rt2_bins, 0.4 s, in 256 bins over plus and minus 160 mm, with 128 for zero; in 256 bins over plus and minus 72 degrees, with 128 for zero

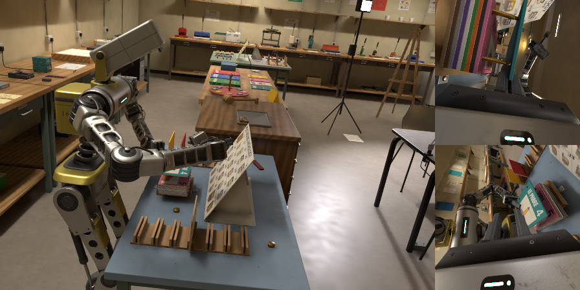R 404 -107 252, -43 85 -30, 52 -4 -86, 30. L 283 32 118, 54 -84 0, 0 0 100, 5. Base. Camera 512 -1387 742, -1 94 -35, 99 5 10

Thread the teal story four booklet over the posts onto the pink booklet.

0 82 166 96 150 145 92 187 128 128 120 128 128 128 254 128 128 128
